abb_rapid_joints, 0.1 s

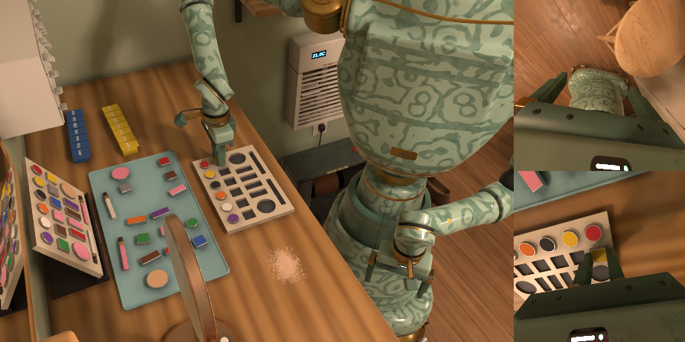R joints 61 101 -97 131 82 -63 100, 233 -437 828, -1 0 -100, -71 -70 0, 25. L joints 17 8 -45 94 51 -117 85, 346 59 686, 0 0 -100, 0 -100 0, 110. Torso joints 321. Base. Camera 1029 -32 1651, -67 -25 -70, -36 93 1
T_ROB_R: MoveAbsJ [60.6,101.3,-96.6,130.6,81.6,-63.0,99.7], vmax, fine, tool0;
T_ROB_R: g_MoveTo 25.3;
T_ROB_L: MoveAbsJ [17.1,7.5,-45.3,94.1,51.5,-117.4,85.1], vmax, fine, tool0;
T_ROB_L: g_MoveTo 110.0;
Set_torso [321.4];
Set_base [0.0,0.0,0.0];

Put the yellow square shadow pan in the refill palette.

T_ROB_R: MoveAbsJ [60.4,100.8,-96.9,130.1,80.9,-62.4,99.9], vmax, fine, tool0;
T_ROB_R: g_MoveTo 22.4;
